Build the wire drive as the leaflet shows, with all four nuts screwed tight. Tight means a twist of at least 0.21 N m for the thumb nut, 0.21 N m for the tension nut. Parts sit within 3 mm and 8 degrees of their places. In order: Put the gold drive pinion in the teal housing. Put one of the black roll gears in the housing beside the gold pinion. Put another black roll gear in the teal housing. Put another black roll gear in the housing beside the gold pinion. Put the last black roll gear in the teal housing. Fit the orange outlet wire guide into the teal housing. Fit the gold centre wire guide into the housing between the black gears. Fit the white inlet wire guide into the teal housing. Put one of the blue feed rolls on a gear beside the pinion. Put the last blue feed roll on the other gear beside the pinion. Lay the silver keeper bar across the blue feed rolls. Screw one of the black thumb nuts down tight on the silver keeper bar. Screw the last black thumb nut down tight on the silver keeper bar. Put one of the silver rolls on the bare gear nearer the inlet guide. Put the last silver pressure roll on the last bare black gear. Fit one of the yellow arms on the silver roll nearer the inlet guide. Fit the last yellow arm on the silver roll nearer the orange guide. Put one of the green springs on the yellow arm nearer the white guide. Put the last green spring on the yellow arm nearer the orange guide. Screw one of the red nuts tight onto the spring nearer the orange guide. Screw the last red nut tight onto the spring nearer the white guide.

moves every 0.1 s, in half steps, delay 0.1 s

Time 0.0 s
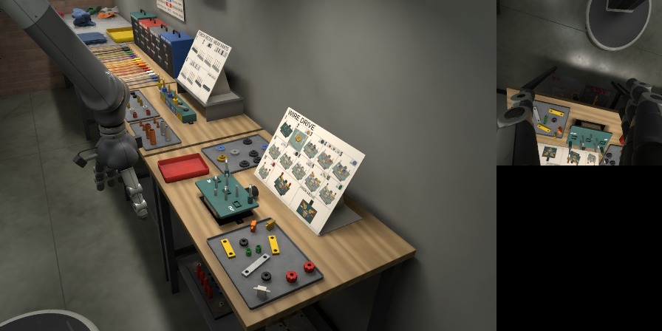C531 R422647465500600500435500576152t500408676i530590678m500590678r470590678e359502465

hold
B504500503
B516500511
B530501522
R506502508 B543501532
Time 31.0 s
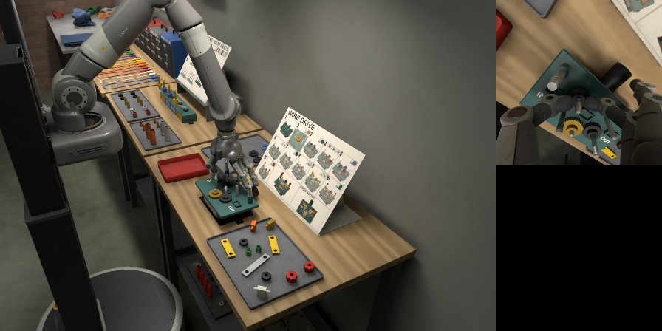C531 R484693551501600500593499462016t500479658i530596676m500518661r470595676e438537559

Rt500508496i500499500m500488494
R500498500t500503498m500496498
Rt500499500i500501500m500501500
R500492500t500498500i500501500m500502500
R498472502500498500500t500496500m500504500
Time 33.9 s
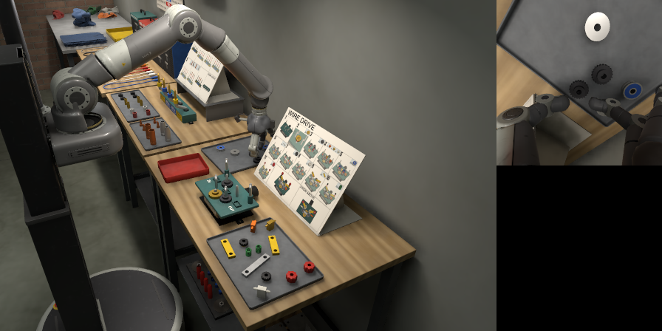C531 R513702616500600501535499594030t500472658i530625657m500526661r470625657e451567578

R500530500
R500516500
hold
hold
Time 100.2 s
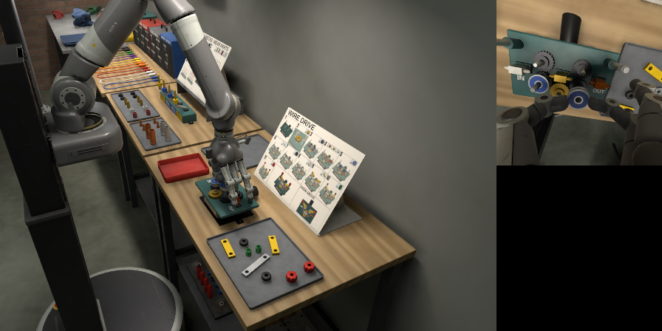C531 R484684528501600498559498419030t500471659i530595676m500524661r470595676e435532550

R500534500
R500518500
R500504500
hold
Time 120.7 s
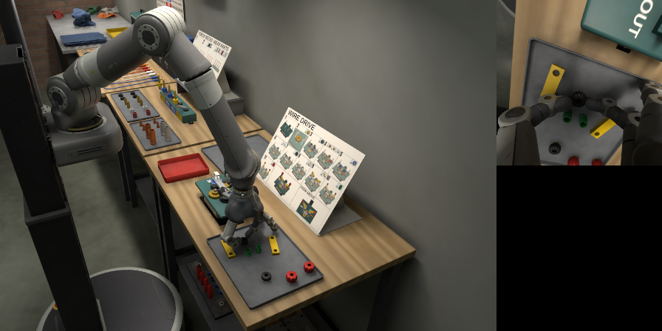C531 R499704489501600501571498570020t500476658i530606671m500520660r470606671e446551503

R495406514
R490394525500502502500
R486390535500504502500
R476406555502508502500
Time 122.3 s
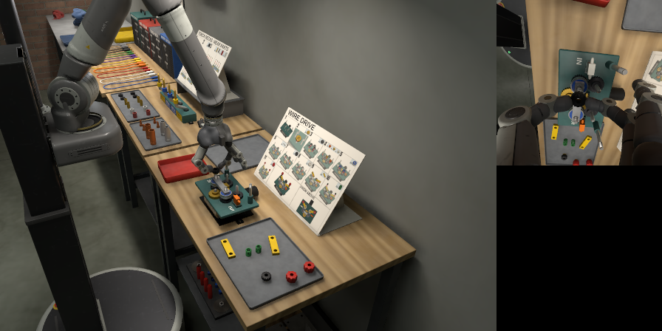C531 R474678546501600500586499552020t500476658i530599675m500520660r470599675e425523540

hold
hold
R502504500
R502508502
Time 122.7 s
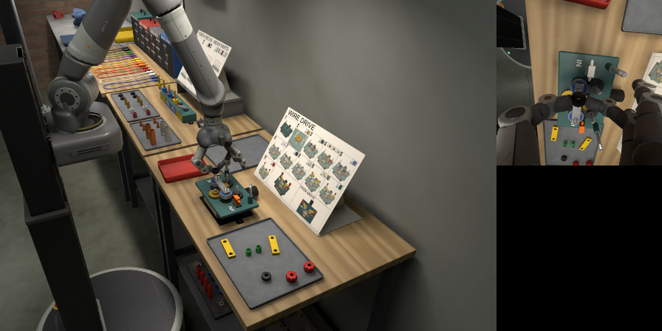C531 R474678546501600501586499552020t500476658i530599675m500520660r470599675e425523540

R502512500
R500514500
R500516500
R500516500
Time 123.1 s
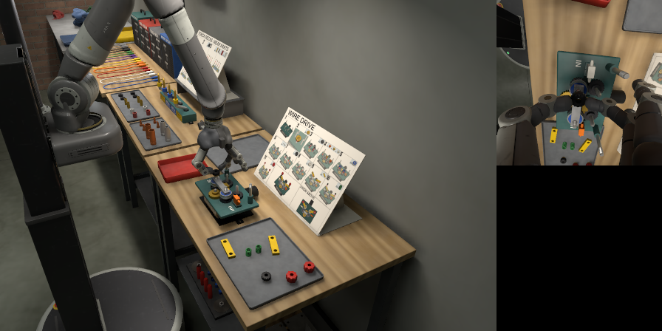C531 R474681546501600501586499552020t500476658i530599675m500520660r470599675e428525540

R500510500
Rt500509496m500486493r500500499
hold
Rm500486492r500499500
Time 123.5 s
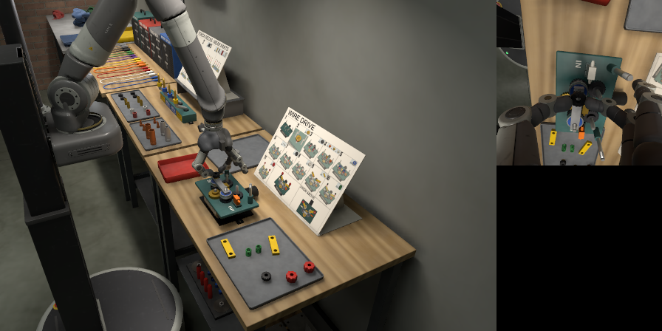C531 R474682546501600501586499552019t500477658i530599675m500519660r470598675e429526540

R500502500500508500500r500496501
R498502500500546502500
R498502498500588502500
R498502498500606502500
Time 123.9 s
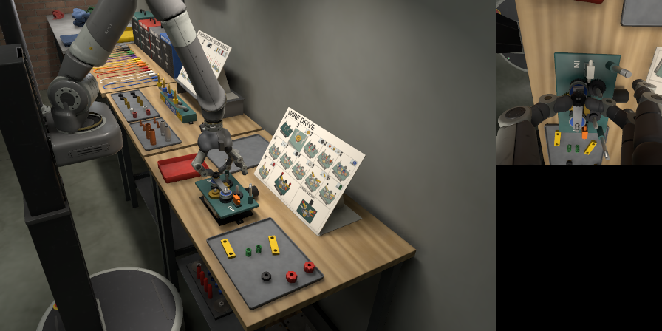C531 R474682546500600501595499530019t500477658i530599675m500519660r470594676e428526543

R498502500500610502500
R498502500498610500500
R496502500498610500500
R496502500500610500500
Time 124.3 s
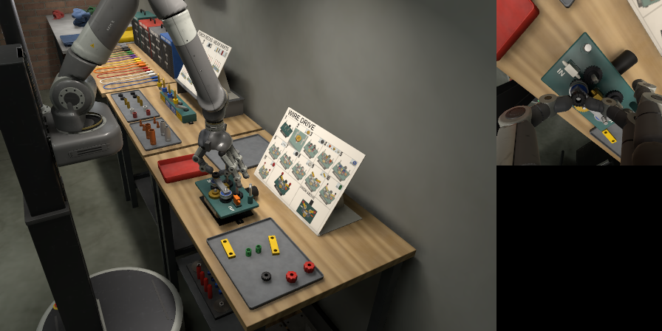C531 R474682546500600500586500449019t500477658i530599675m500519660r470594676e427526552

R498502500500610500500
R498502502500608500500
R498502502500608500500
R498502502500610500500
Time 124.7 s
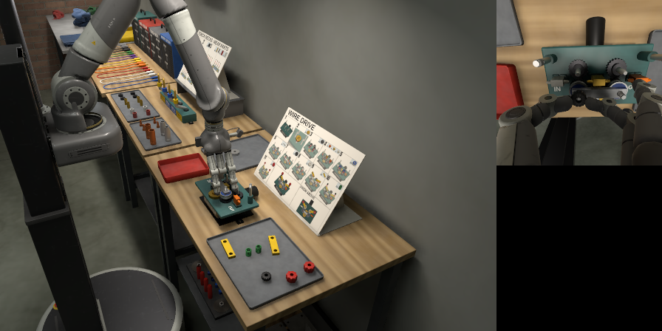C531 R474682546500600500520500402019t500477658i530599675m500520660r470594676e426528561

R498502502500610500500
R498502502500608502500
R500502502500608502500
R500502502498610500500
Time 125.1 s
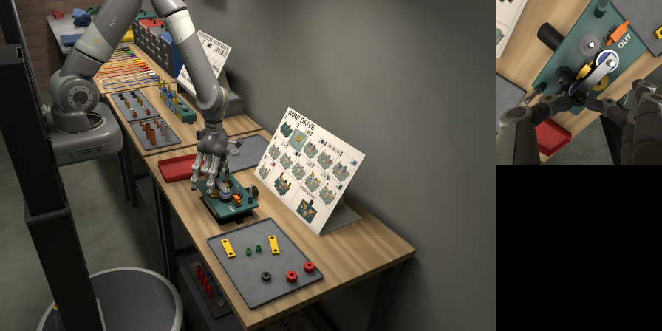C531 R474683546500600501441500419019t500477658i530599675m500520660r470594676e425532573

R500500502498602500500
R500500502500562500500
R500500502500522500500
hold
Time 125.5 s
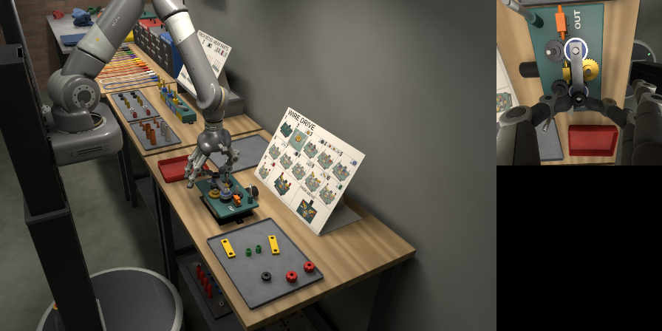C531 R474683546500600500406500466019t500477658i530599675m500520660r470594676e424535580

hold
R502500502500494500500t500507497m500488494
R500500502500490500500t500502499m500496498
R500500502500486500500t500499500m500501500
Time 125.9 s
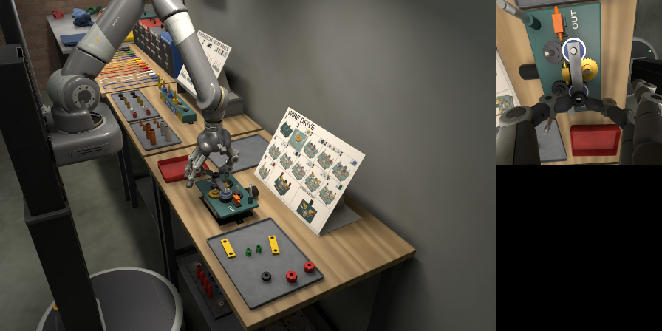C531 R474683546500600500406500465019t500477658i530599675m500520660r470594676e424535580

R500502502500476500500t500497500m500502500
R500502502500444500500m500503500
R500500500500414500500
R500498498500400500500i500503498r500504498
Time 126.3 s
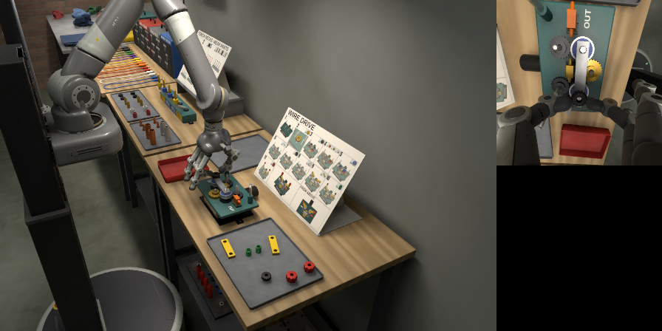C531 R474683546500600500422500437024t500475658i530599675m500522660r470594676e425533574

R500498500500398500500i500508495r500510495
R500500500500398502500i500515491r500516492
R500500500500398502500t500501500i500516489r500520488
R500500500502398500500i500514490
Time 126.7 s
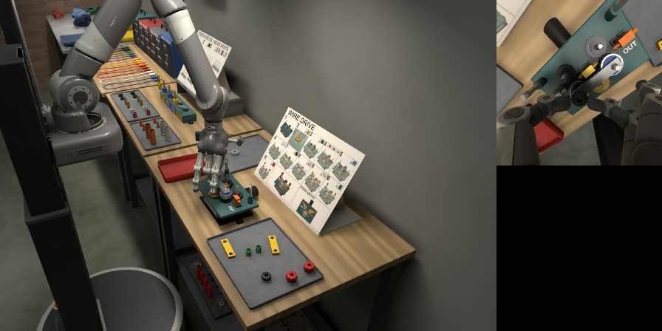C531 R474683546500600499490499400025t500474658i530610669m500523660r470607670e426529565

R500498500502400500500i500511491r500512491
R500500498500400500500r500509493
R500500500500400500500i500505496
R500500500500400500500
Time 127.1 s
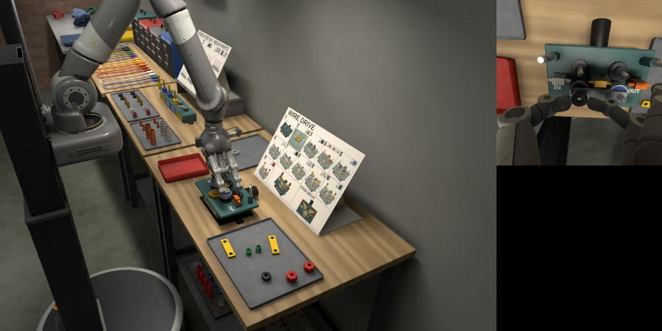C531 R474683546500600500564500423024t500475658i530623659m500523660r470622659e427527555

R500500500500400500500
R500500500500398502500r500501499
R500500500500398502500
R500498498502400500500
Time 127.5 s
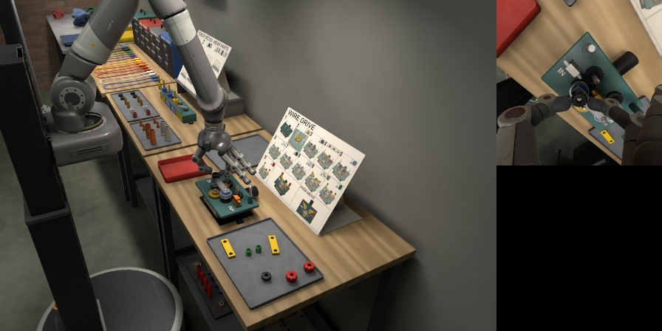C531 R474683546500600500598500481024t500475658i530625657m500523660r470624657e428526549

R498498498502408500500
R498500500500444500500
R500502502500482500500
hold
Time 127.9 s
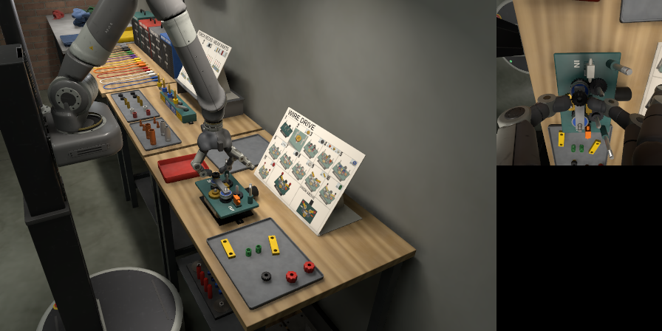C531 R474683546500600500590500544024t500475658i530625657m500523660r470625657e429526542

hold
R500500498500504500500t500504500m500495500
R500500500500508500500t500502499m500496499r500499501
R500500500500514500500t500506497i500497503m500490495r500495505
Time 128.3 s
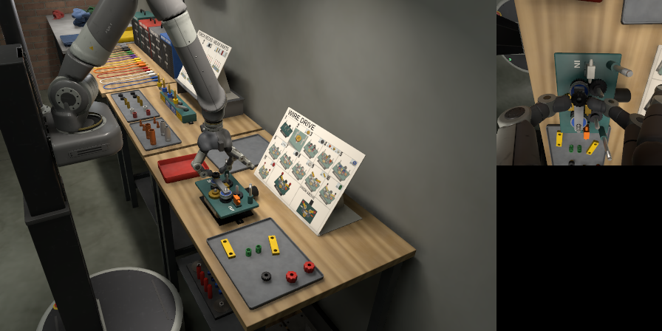C531 R474683546500600500591500542021t500477658i530625657m500521660r470625657e429526542

R500500500500524500500t500501499i500500499m500497499r500500501
R500500500500554500500t500504498i500498502m500492497r500496503
R498500500500586500500t500508496i500494505m500487494r500495504
R498500500500600500500t500509495i500492506m500485492r500492506
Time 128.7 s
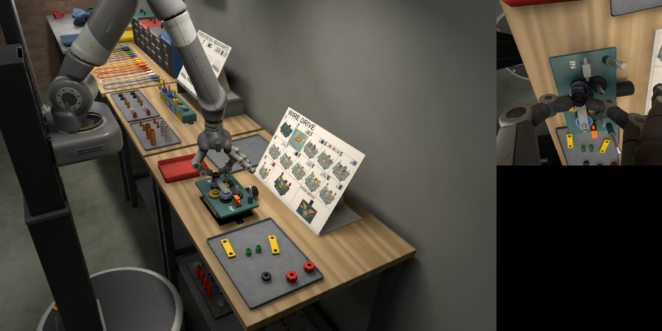C531 R474683546500600500599500512020t500477658i530623658m500520660r470620661e428526546

R498500500500602500500i500492506m500485493r500494504
R498500500500602500500t500508496i500492506m500486494r500496503
R498500500500602500500i500492505m500487494r500499501
R498500500500602500500t500507496i500492505
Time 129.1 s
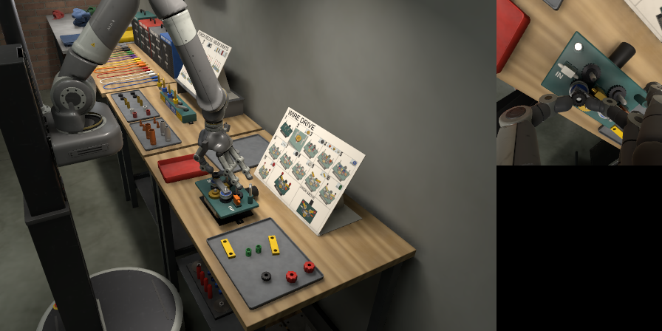C531 R474683546500600500578500438019t500477658i530613666m500520660r470607671e427527554

R498500502500602500500i500492505m500488494
R498500502500602500500i500492505m500489495r500499500
R498500502500600500500t500506496i500492505m500490495
R500500502500600502500t500506497i500493503
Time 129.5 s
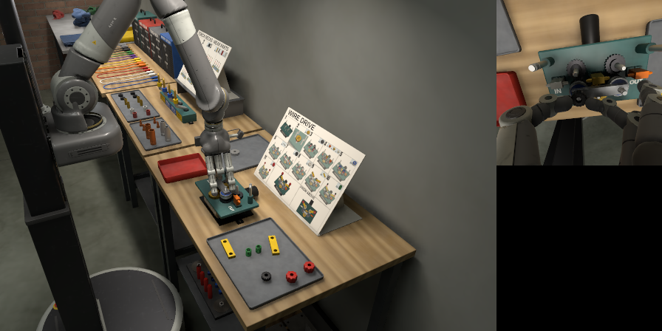C531 R474683546500600500511500401019t500477658i530603673m500520660r470607671e426529563

R500500502500602502500i500496502r500495503
R500500502500602500500i500497501m500490496r500493504
R500500502498600500500i500497501
R500500502498600500500
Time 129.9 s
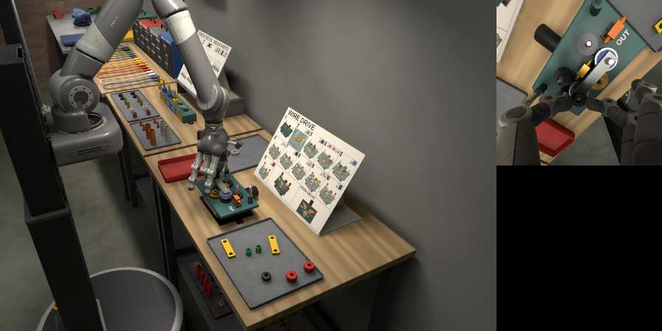C531 R474683546500600500437500422019t500477658i530597675m500520660r470602673e425533575

R500500502500594500500
R500500500500558500500t500505497m500491496r500498501
hold
Rr500498501
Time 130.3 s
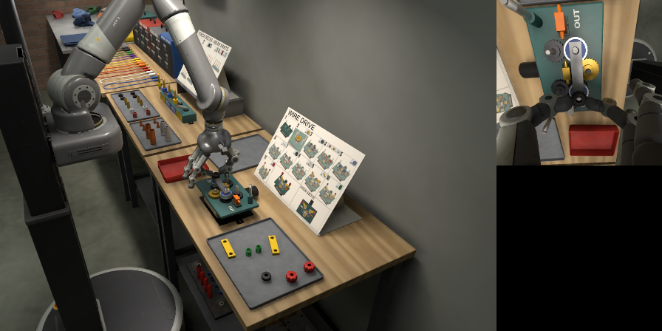C531 R474683546500600500406500467019t500477658i530594676m500520661r470600675e424536581

R500500500500500500500m500492496
Rr500498500
hold
R500500502500498500500t500503498m500494497
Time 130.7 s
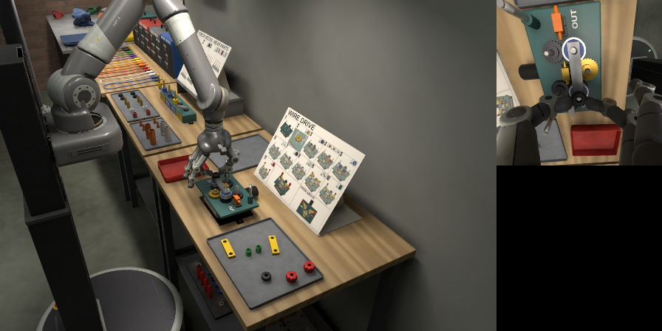C531 R474683546500600500406500467019t500477658i530594676m500520661r470597675e424536581

R500500502500496500500t500501499m500498499r500501500
R500500500500492500500t500499500m500501500r500502500
R500500500500486500500t500498500m500502500r500501500
R500500500500476500500t500497500m500503500
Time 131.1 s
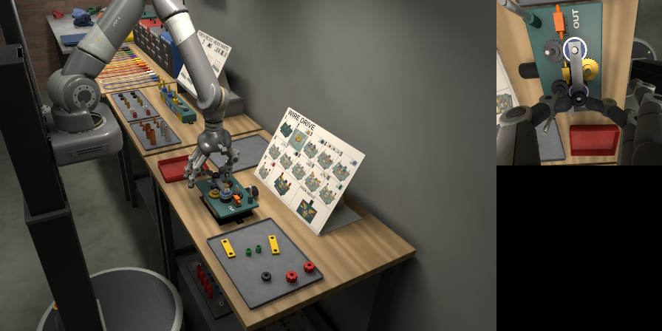C531 R474683546500600500407500463020t500477658i530594676m500520660r470599675e424536581

R500500500500446500500i500507497r500506497
R500500500500414500500t500499500i500518490r500516490
R500500500500400500500i500520489r500516490
R500500498500398500500i500518488r500515490
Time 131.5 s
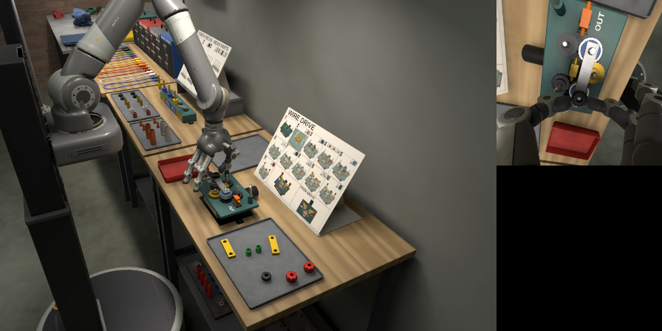C531 R474683546500600500436500423025t500475658i530606671m500523661r470608670e425532573

R500500500502398500500i500513490r500512491
R500500500502400500500i500509493r500509493
R500498500500400500500i500506495
R500498500500400500500r500503497
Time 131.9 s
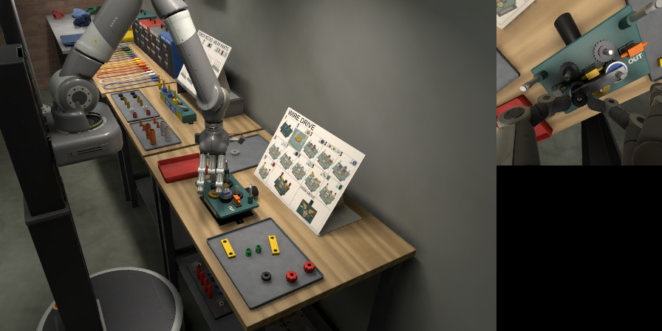C531 R474683546500600500509500400025t500475658i530623659m500523661r470622659e427529563

R498500500500400500500
R500500500500400500500i500501499
R500500500500400500500r500501499
R500500500502400502500
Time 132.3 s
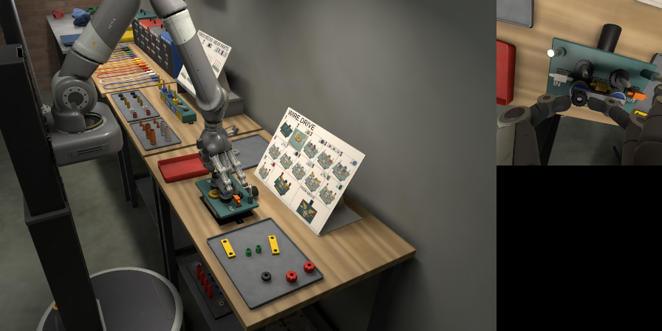C531 R474683546501600500577499436025t500475658i530624657m500523661r470624657e427527554

R500500498500398502500
R500498498500400500500
R498500500500400500500
R500500500500406500500
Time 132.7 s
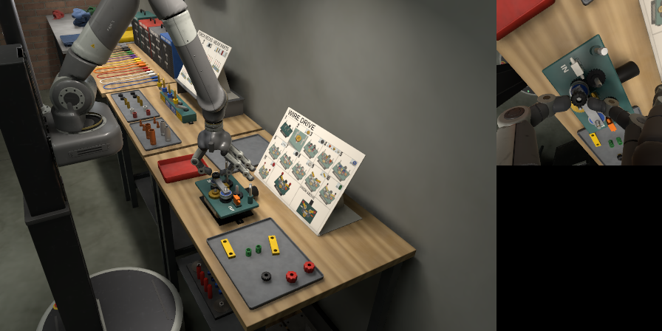C531 R474683546500600500600500509025t500475658i530625657m500523661r470624657e428526546

R500500500502444500500
R500500500502482500500
R500500500
hold
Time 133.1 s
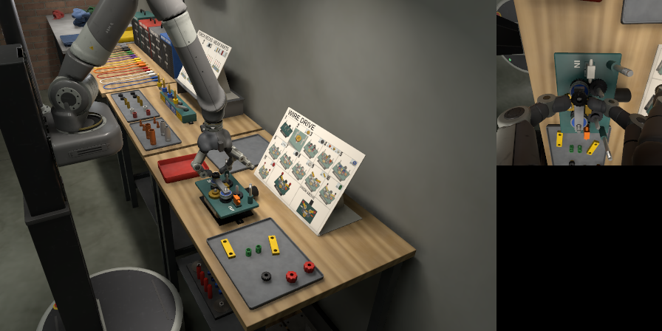C531 R474683546500600500590499544025t500475658i530625657m500523661r470624657e429526542

Rt500504500m500495500
R500500500500504500500t500502499i500499501m500496498r500499501
R500500500500508500500t500506497i500494505m500489495r500495505
R498500500500514500500t500500499i500499500m500498499r500501500
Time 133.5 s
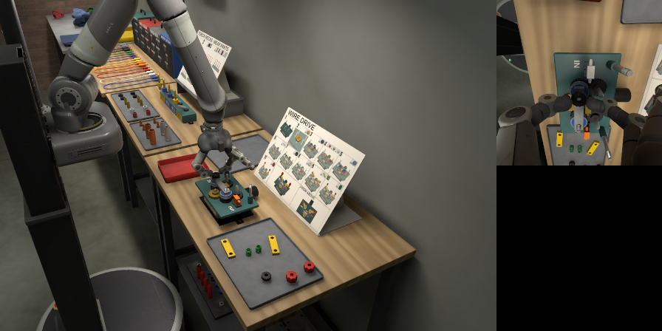C531 R474683546500600500591499542020t500477658i530624657m500520660r470624657e429526542

R498500500500526500500t500504498i500497502m500492497r500497502
R498500500500556502500t500508496i500494505m500486493r500496503
R500500500500586502500t500509496m500483492r500492507
R498500500500600500500i500492506m500484492r500494505
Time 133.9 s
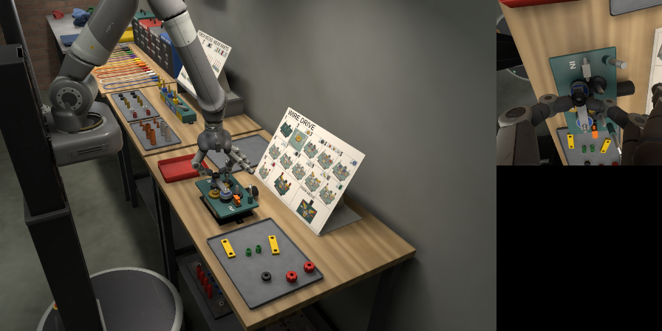C531 R474683546500600500599500511020t500477658i530619662m500520660r470616664e429526547

R498500500498602500500i500492506r500495503
R498500500498602500500t500508496i500492505m500485493r500495503
R498500500500602500500t500507496i500492505m500486493r500497502
R498500500500600500500i500492505m500487494
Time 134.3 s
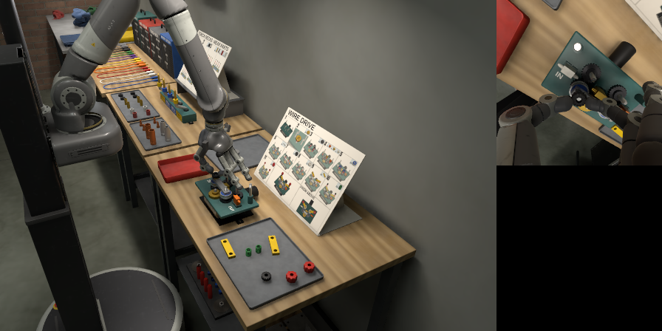C531 R474683546500600500578500437019t500477658i530609669m500520660r470606672e428527555

R498500500500600500500t500506497i500492505m500488494r500503498
R498500500500602500500i500492505
R498500502500602500500i500494503m500489495
R498500502498600500500
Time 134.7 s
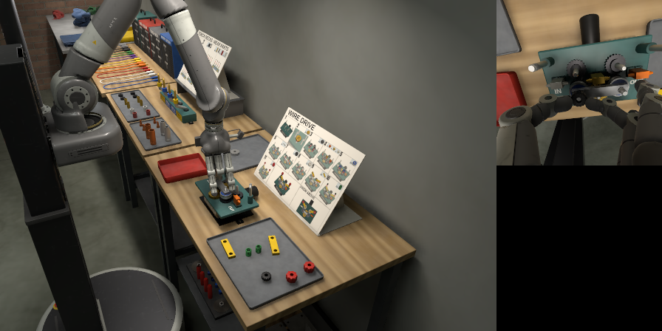C531 R474683546500600501510501401019t500477658i530600674m500520660r470605672e426529564

R498500502498600500500t500505497m500490495
R500502502500600500500i500498501
R500502502500600500500i500497501e495518544
R500500502500602500500
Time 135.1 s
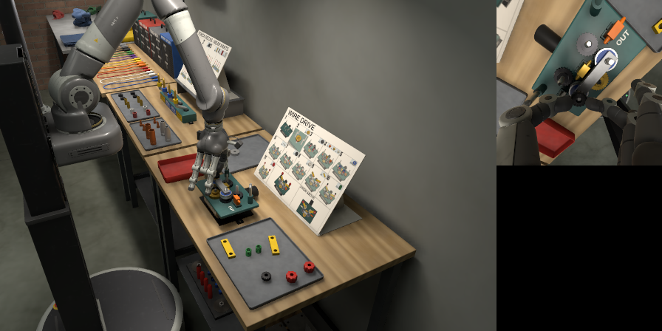C531 R474683546500600500437500422020t500477658i530597676m500520660r470605672e425533574

R500500502500594500500
R500500502500558500500
hold
hold
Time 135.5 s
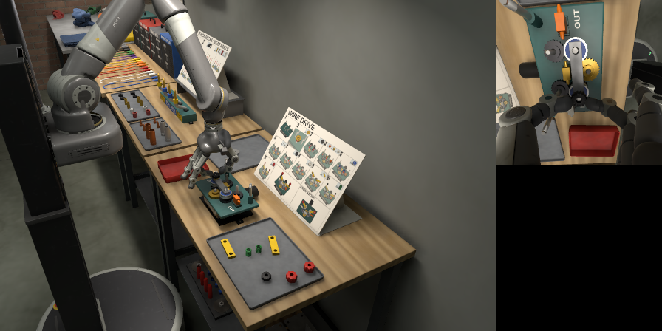C531 R474683546500600500405500467019t500477658i530594676m500520660r470605672e424536581

hold
R500500502500496500500t500503499m500495498r500501499
R500500502500492500500t500499500m500499500r500501500
R500500502500484500500t500498500m500502500
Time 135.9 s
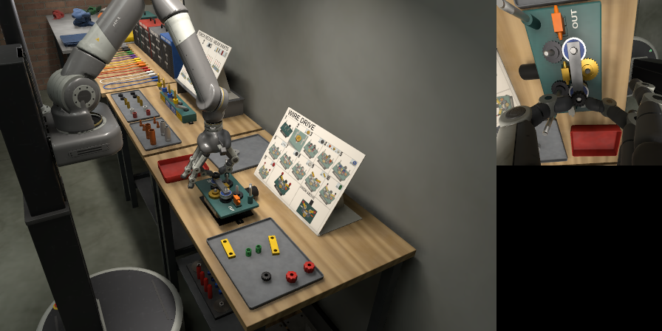C531 R474683546500600500406500466020t500477658i530594677m500520660r470604673e424536580

R500500500500472500500t500497500m500503500r500502499
R500502498500438500500t500498500
R500500498500402500500i500511494r500507495
R500498500500388500500i500519489r500511492
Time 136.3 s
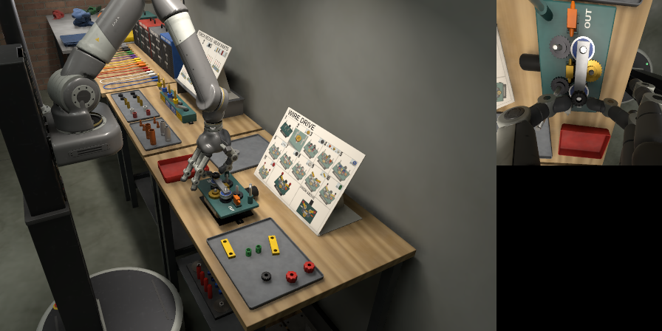C531 R474683546500600500424500435024t500475658i530594676m500522661r470606672e425533574

R500498500500384500500i500520488r500514490
R500500500500384500500i500518488r500511491
R502500500500386500500i500513491r500508493
R500500500500386500500i500508494
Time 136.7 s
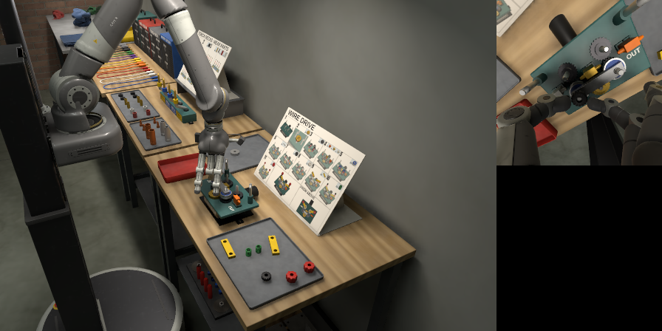C531 R474683546500600500503500400025t500475658i530618662m500523661r470618663e427529563

R500500500500386500500i500504496r500506494
R498500500500386502500r500503497
R500498500500386502500i500504496r500503497
R500498500502386500500i500503497r500506495
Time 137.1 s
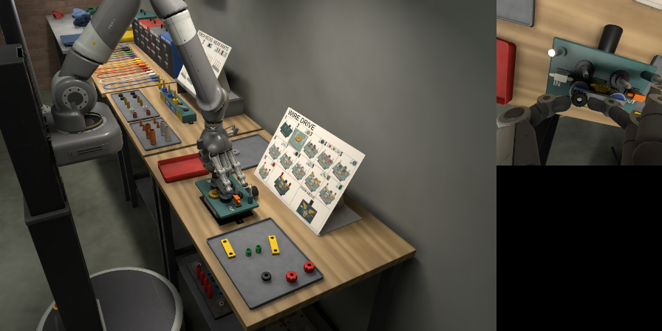C531 R474683546500600499580500440025t500475658i530620661m500523661r470618663e428527553

R500500498502386500500t500501500i500503497
R500500498500386500500i500503497r500508493
R500500500500394500500i500503497r500503497
R500500500500436500500i500503497
